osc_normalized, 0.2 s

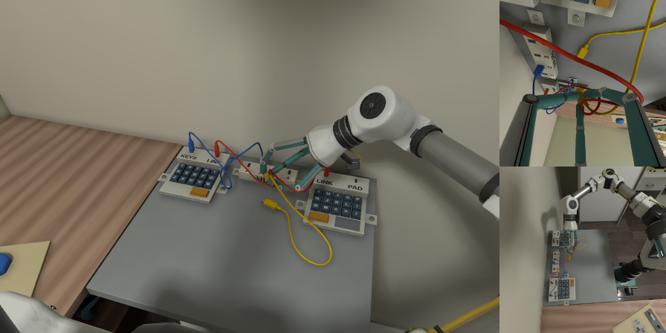R 552 -67 121, 3 70 -71, -95 25 21, 13, tips 0 -13 199, 12 1 197, -13 2 197. Base. Camera -21 -202 673, 71 22 -67, 28 -96 -2

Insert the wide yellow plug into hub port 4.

[0.121, -0.037, 0.012, 0.008, 0.293, -0.325, 1.00, 0.000, 0.000, 0.000, 0.000, 0.000, 0.000, 0.000, 0.000, 0.000, 0.000, 0.000, 0.000]
